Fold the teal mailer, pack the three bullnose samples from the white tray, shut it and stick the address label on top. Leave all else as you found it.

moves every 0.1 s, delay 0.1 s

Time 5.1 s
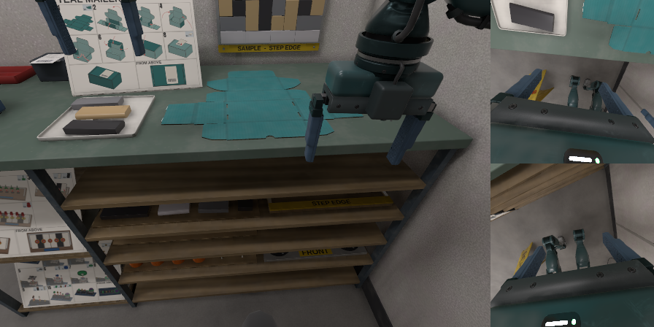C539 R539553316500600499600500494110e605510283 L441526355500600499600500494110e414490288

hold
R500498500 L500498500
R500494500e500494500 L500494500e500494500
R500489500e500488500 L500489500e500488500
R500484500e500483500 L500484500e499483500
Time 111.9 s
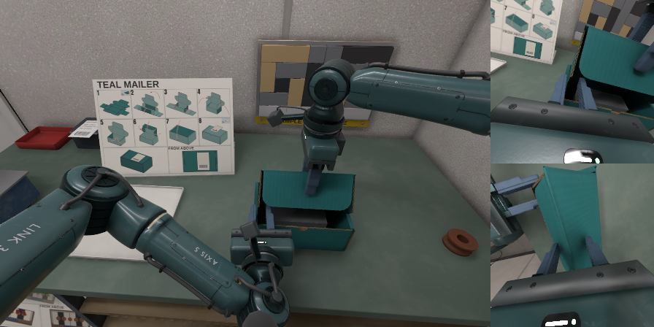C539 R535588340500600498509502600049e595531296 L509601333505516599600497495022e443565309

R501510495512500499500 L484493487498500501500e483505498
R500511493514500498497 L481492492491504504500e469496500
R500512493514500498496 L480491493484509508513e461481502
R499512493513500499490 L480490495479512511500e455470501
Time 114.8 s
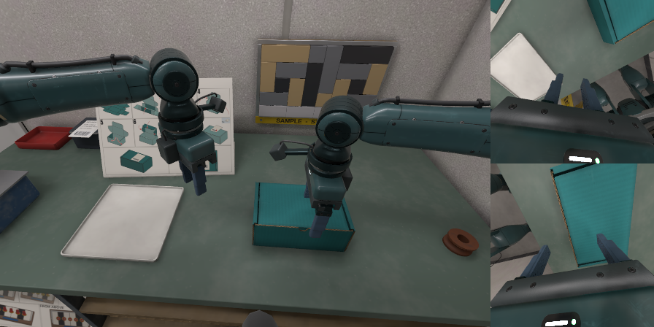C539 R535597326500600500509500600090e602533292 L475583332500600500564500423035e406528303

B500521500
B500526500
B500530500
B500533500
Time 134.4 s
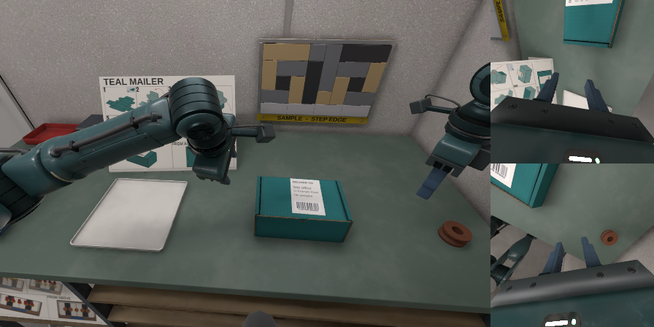C539 R590583329500600500576500565035e627531263 L492581344513587548479550416051e415557306

hold
hold
hold
hold
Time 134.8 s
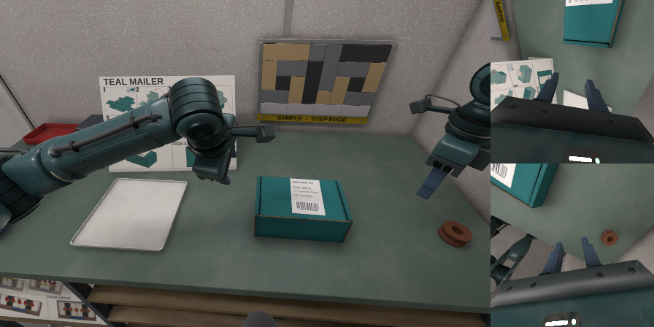C539 R590583329500600500576500565035e627531263 L492581344512587548479550416051e415557306

hold
hold
hold
hold
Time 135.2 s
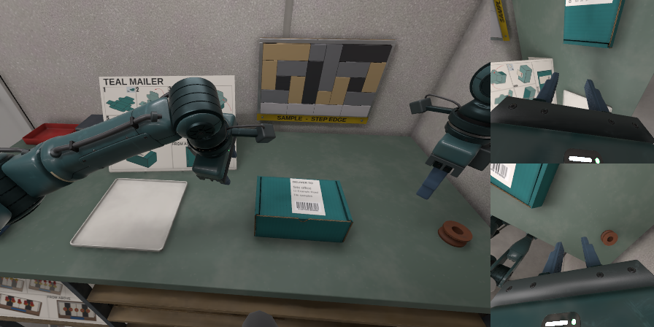C539 R590583329500600500576500565035e627531263 L492581344512587548479550416051e415557306

done
